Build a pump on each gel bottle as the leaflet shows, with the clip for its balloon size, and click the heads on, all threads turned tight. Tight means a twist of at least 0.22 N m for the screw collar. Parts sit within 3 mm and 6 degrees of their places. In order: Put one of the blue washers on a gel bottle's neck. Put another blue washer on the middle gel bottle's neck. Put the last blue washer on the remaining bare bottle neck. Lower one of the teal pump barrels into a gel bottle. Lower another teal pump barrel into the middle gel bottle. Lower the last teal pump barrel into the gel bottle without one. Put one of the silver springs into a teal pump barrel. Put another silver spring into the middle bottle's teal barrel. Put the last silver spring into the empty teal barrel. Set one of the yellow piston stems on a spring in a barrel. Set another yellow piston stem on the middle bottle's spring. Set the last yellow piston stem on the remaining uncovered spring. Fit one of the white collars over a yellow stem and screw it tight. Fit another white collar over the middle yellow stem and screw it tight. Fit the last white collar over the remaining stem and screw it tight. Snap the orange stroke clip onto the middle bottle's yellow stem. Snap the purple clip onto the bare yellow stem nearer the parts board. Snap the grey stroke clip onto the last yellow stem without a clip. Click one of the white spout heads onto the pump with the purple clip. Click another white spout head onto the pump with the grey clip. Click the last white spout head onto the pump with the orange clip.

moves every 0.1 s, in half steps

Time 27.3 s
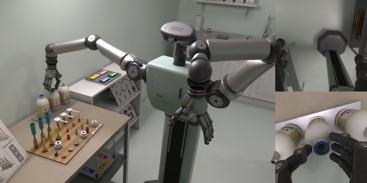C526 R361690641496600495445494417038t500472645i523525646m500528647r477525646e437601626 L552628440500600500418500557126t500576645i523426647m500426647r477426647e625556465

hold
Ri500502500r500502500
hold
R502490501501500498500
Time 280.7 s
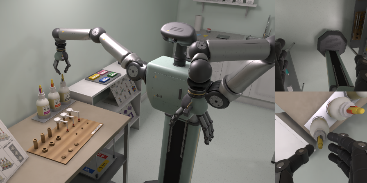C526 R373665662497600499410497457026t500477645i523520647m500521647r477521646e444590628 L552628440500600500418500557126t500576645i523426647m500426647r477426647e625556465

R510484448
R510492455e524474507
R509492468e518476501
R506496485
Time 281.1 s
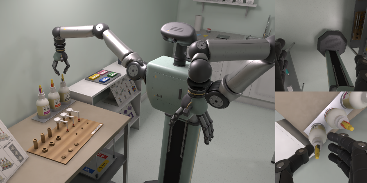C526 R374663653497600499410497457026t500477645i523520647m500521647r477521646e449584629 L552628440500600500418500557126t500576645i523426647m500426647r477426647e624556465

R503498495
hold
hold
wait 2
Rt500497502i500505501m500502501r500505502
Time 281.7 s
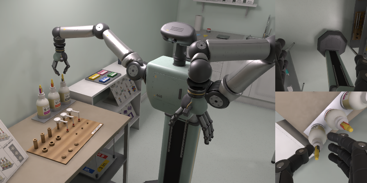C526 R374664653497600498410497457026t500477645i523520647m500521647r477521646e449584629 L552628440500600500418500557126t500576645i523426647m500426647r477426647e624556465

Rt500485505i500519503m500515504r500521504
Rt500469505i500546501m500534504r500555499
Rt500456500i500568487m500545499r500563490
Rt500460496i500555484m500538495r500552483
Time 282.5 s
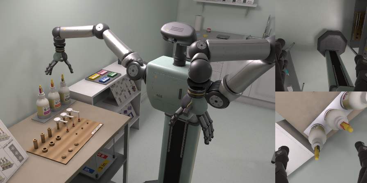C526 R374664653497600498410497457126t500427646i523596634m500573647r477596634e449584629 L552628440500600500418500557126t500576645i523426647m500426647r477426647e624556465

R506498494i500505496r500505496
R510496483r500503498
R518498462t500504500m500497500
R527506437499496502500t500508500m500493500
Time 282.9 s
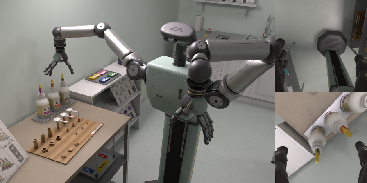C526 R376664648497600498410497457126t500425645i523600631m500573647r477603629e452582631 L552628440500600500418500557126t500576645i523426647m500426647r477426647e624556465

R534520422499492502500t500510500m500490500
R533534413500490500500t500510499m500490499
R528544410500490500500t500509499m500490499
R521552408500490500500t500508500m500490500
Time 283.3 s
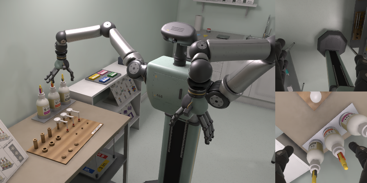C526 R382671630497600498413496451104t500438645i523600632m500559646r477603629e458583637 L552628440500600500418500557126t500576645i523426647m500426647r477426647e624556465

R515556407500490500500t500506500m500490500
R510556411500490500500t500506500m500489500
R509556410498488499500t500507499m500489500
R506556411497488501500t500508499m500488500
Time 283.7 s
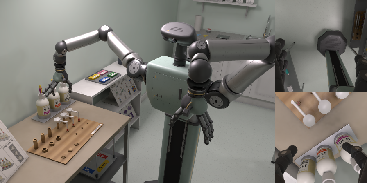C526 R384683612497600499417497445087t500444645i523600632m500548646r477603629e453590637 L552628440500600500418500557126t500576645i523426647m500426647r477426647e624556465

R503556411499490502500t500508500m500488500
R501556410500490500500t500508500m500495500
R499554414500492500500t500509500m500495500
R499548418499492502500t500509500m500496500
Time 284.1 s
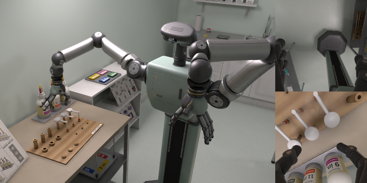C526 R384697590498600498422497438066t500454645i523600632m500537646r477603629e442600632 L552628440500600500418500557126t500576645i523426647m500426647r477426647e624556465

R501536436499494502500t500509500m500497500
R503524455t500501500
R503512479t500503500i500501499m500492499r500498502
R504502493t500501500i500503497m500499500r500499500
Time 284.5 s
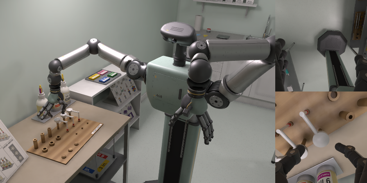C526 R384704579497600498423497436056t500459645i523600632m500533646r477603629e437609629 L552628440500600500418500557126t500576645i523426647m500426647r477426647e625556465

Rt500505500
Rt500503500i500503497m500498500
Rt500501500i500503497m500502500r500503497
R502502501m500501500
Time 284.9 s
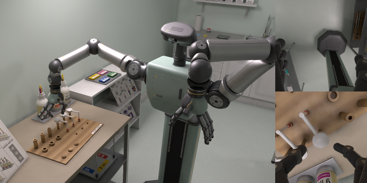C526 R384704579497600498423496436051t500462645i523599633m500531646r477598633e437609629 L552628440500600500418500557126t500576645i523426647m500426647r477426647e625556465

R502510501500498500500t500502500m500503500r500504496
R503522499
R503532499
R502532501t500503500i500504496m500496500
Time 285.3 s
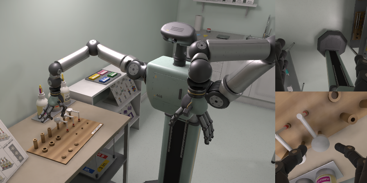C526 R384709579497600498424496435052t500464645i523598633m500534646r477598633e436611628 L552628440500600500418500557126t500576645i523426647m500426647r477426647e625556465

R502524501500500500500t500506500m500493500
R504512500t500509500m500490500
Rt500511500m500490500
Rt500506500m500496501
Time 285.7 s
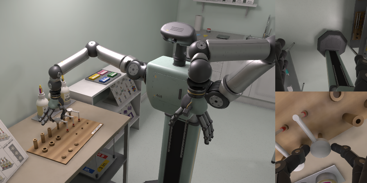C526 R384712579498600498424497435037t500471645i523598633m500526647r477598633e435612627 L552628440500600500418500557126t500576645i523426647m500426647r477426647e625556465

Rt500501500m500499500
Rt500508497i500503498m500486495r500503497
Rt500516495i500499500m500474490r500500499
Rt500522492i500496503m500468486r500497502
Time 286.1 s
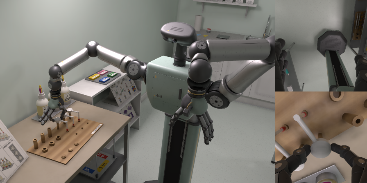C526 R384712579497600498424497435035t500472645i523599632m500525646r477597634e436612627 L552628440500600500418500557126t500576645i523426647m500426647r477426647e625556465

R502492501i500494505r500496503
R503482502t500522492i500493505m500468486r500497502
R501462503i500493505r500498501
R499438506i500494504e509466501
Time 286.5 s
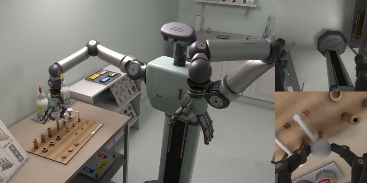C526 R384708579497600498424497435033t500473645i523591639m500524646r477588641e436611628 L552628440500600500418500557126t500576645i523426647m500426647r477426647e625556465

R490424517i500494504e512444495
R476418532500502500500e514432488
R463422543e512440484
R455424550500502500500e508442475
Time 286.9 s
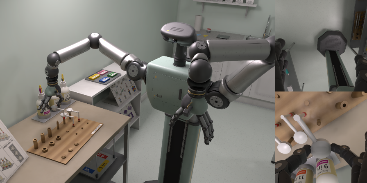C526 R378692585497600498423496436033t500473645i523585642m500524646r477585643e439597626 L552628440500600500418500557126t500576645i523426647m500426647r477426647e624556465

R452428555e504448470
R453432553500502500500e498464468
R452432555500504500500e493472464
R452434558
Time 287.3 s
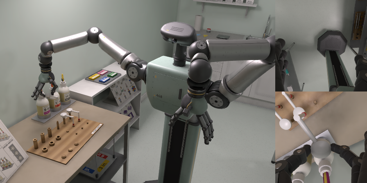C526 R367677597498600498422497438033t500473645i523585642m500524646r477585643e440588619 L552628440500600500418500557126t500576645i523426647m500426647r477426647e625556465

R451434559500502500500
R451436559500502500500
R453442556500502500500
R455448553
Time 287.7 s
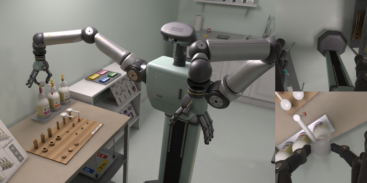C526 R355663610498600497421497439033t500473645i523585642m500524646r477585643e434586606 L552628440500600500418500557126t500576645i523426647m500426647r477426647e625556465

R464458542501502503500
R478470529
R493484517
hold
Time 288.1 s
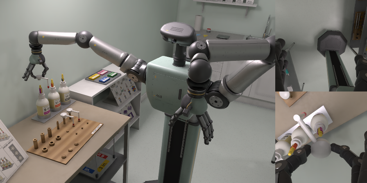C526 R349657616497600497421496439033t500473645i523585642m500524646r477585643e430590597 L552628440500600500418500557126t500576645i523426647m500426647r477426647e625556465

R503496502
hold
hold
R504508498501500498500
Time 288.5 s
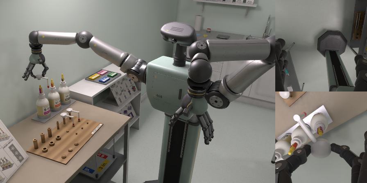C526 R349656616497600497421496439033t500473645i523585642m500524646r477585643e430590597 L552628440500600500418500557126t500576645i523426647m500426647r477426647e625556465

R505520496
R506532494
R507536492
R506532494
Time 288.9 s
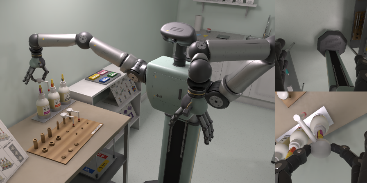C526 R349663615498600498421497439033t500473645i523585642m500524646r477585643e429591599 L552628440500600500418500557126t500576645i523426647m500426647r477426647e625556465

R504520498
R504514500
R504510500
R503508502
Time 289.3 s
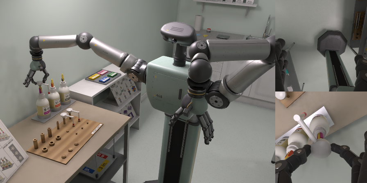C526 R349667615498600498421497439033t500473644i523585642m500524646r477585643e429592601 L552628440500600500418500557126t500576645i523426647m500426647r477426647e625556465

R503506502498500499500
R502504501
hold
hold
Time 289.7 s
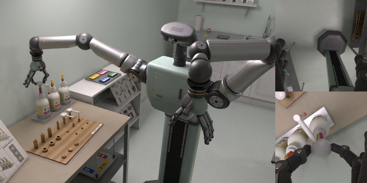C526 R349667615498600497421497439033t500473644i523585642m500524646r477585643e429593600 L552628440500600500418500557126t500576645i523426647m500426647r477426647e624556465

R504508500
R504516500
R503522502
R503524502
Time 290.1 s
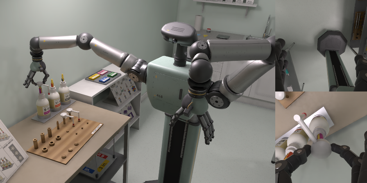C526 R350668615497600497421496439032t500474644i523585642m500524646r477585643e429593601 L553628440500600500418499557126t500576645i523426647m500426647r477426647e624556465

R502524504
R501514503
R503508502
R503502502
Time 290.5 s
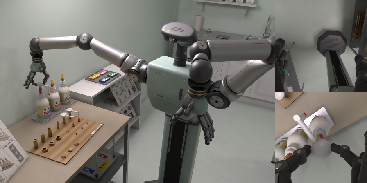C526 R350669615498600497421497439032t500473644i523585642m500524646r477585643e429594601 L552628439500600500418500557126t500576645i523426647m500426647r477426647e624556465

hold
R503502502
hold
R503502502
hold
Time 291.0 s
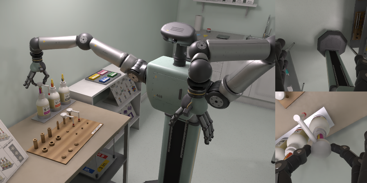C526 R349669615498600497421497439033t500473644i523585642m500524646r477585643e429594601 L552628440500600500418500557126t500576645i523426647m500426647r477426647e624556465

R500500504
R497498505
hold
R502502501
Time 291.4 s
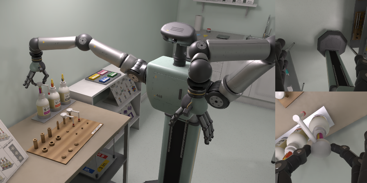C526 R349669615498600497421497439033t500473644i523585642m500524646r477585643e428594600 L552628440500600500418500557126t500576645i523426647m500426647r477426647e625556465

R507502500
R511502497t500516495m500476491r500503498
Rt500506499m500491498r500501499
R507502500t500499500m500500501r500501500
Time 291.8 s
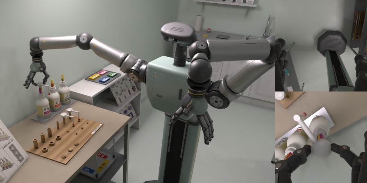C526 R350669615498600497421497439033t500473644i523585642m500524646r477584643e429593601 L552628440500600500418500557126t500576645i523426647m500426647r477426647e625556465

Rm500501500
Rt500499500
Rt500499500
Rt500497500i500503498m500503500r500504498
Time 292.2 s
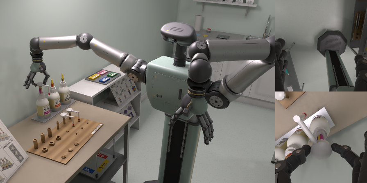C526 R350669615498600497421497439037t500471645i523585642m500526646r477585643e429593602 L552628440500600500418500557126t500576645i523426647m500426647r477426647e625556465

Rt500493500i500508495m500507500r500508495
Rt500493500i500512491m500507500r500511492
Rt500496500i500512491m500504500
R503494502r500505496
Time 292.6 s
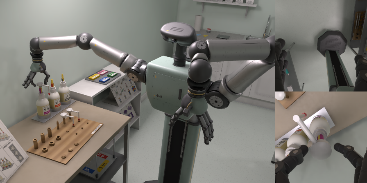C526 R350670615498600497421497439049t500465645i523594636m500533646r477593637e429593602 L552628440500600500418500557126t500576645i523426647m500426647r477426647e625556465

R503484502i500507494r500504497
R504474500501500503500i500507494r500504497
R508464498i500504497
R515460495t500499500i500504496m500501500r500504496
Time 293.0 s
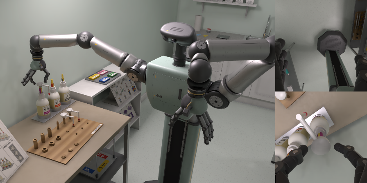C526 R350665615497600498421496439049t500465644i523600631m500533646r477597635e430591602 L552628440500600500418500557126t500576645i523426647m500426647r477426647e625556465

R536468486500498500500r500504496
R559482479
R568502470500496500500r500503497e550464569
R571522465500494500500e552468565
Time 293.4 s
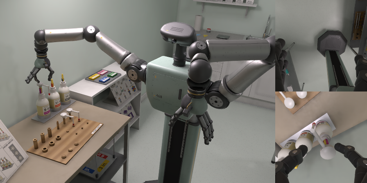C526 R360662610497600498422496438051t500465644i523602629m500533646r477596635e439583613 L552628440500600500418500557126t500576645i523426647m500426647r477426647e625556465

R571540463501494498500e543486558
R567558461500494500500e529508557
R563574463500494500500r500505496
R556578468500494500500
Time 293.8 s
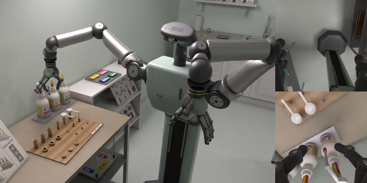C526 R375674602497600498425496434051t500465644i523602629m500533646r477596635e447583626 L552628439500600500418500557126t500576645i523426647m500426647r477426647e624556465

R553580473500494500500r500504497
R550586474498494499500r500504496
R545582478498494499500r500504497
R541576482500496500500
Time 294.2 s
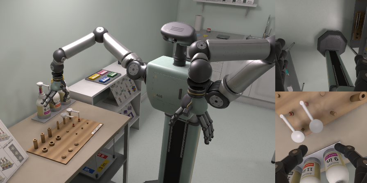C526 R385693596498600498428497431051t500465644i523602629m500533646r477601631e447591632 L552628440500600500418500557126t500576645i523426647m500426647r477426647e624556465

R531562486
R520540493
R513520498
R507506500500498500500
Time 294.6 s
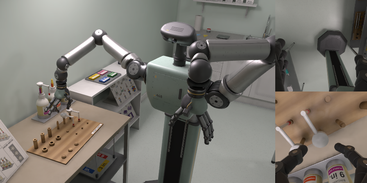C526 R390704594498600498428497431051t500465644i523602629m500533646r477602629e446595633 L552628440500600500418500557126t500576645i523426647m500426647r477426647e624556465

hold
hold
hold
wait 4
R502506501
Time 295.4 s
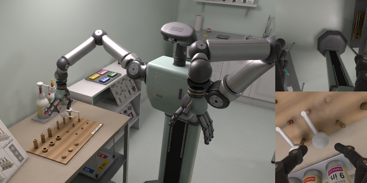C526 R390704594498600498429497430051t500465644i523602629m500533646r477602629e446595633 L552628440500600500418500557126t500576645i523426647m500426647r477426647e624556465

R502516501499502502500
R502526501
R504532500t500501500m500499500
R503528499t500505500m500495500
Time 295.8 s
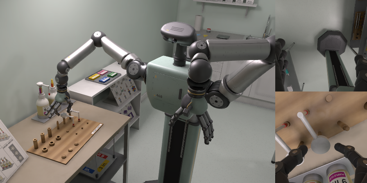C526 R390710594497600497428496431050t500465644i523602629m500533646r477602629e444597633 L552628440500600500418500557126t500576645i523426647m500426647r477426647e624556465

R502518501t500508500m500492500
R503508502t500511500m500490500
Rt500502500m500497500
Rt500508498i500497503m500488497r500497503
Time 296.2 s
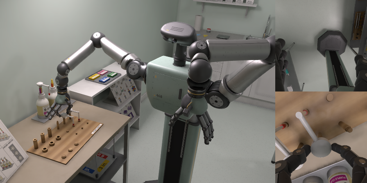C526 R390712594497600497428496431037t500472645i523602629m500526646r477602629e443599632 L552628440500600500418500557126t500576645i523426647m500426647r477426647e624556465

Rt500515495i500495504m500476491r500494505
Rt500520493i500494505m500469487
Ri500494505m500471488r500494505
R503496499t500521493i500494505m500470488r500494505
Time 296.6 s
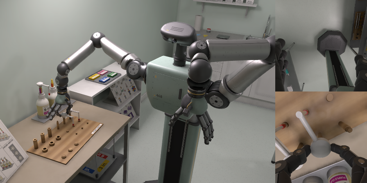C526 R390712594497600497428496431033t500473644i523596635m500524646r477596635e443599632 L552628440500600500418500557126t500576645i523426647m500426647r477426647e624556465

R503486499i500493505m500471488r500493505
R503470502i500493504
R506448506i500493504
R511430513i500493504r500495503
